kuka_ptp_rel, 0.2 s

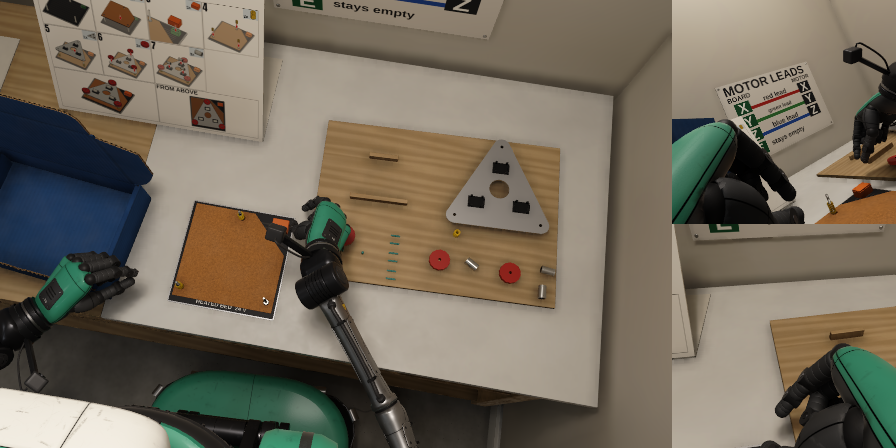R joints 2 33 -26 117 5 -55 82, 475 -130 69, 29 51 -81, 88 -48 1, 11, tips 15 28 125, 15 65 126, 7 44 74, -10 40 66, -21 39 59. L joints -7 84 -48 131 -113 -33 172, 314 131 133, 43 -63 -64, -60 34 -73, 0, tips 15 -36 125, 16 -57 125, 6 -44 74, -10 -40 66, -22 -39 60. Torso joints 364. Base. Camera 124 -239 1146, 30 4 -95, 12 -99 0

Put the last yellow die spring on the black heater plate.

R: PTP_REL {A1 -4.33, A2 2.52, A3 5.42, A4 0.95, A5 0.33, A6 1.69, A7 2.39}
R: GRIP(11.6)
L: PTP_REL {A1 0.00, A2 0.01, A3 -0.01, A4 -0.02, A5 -0.05, A6 -0.03, A7 0.06}
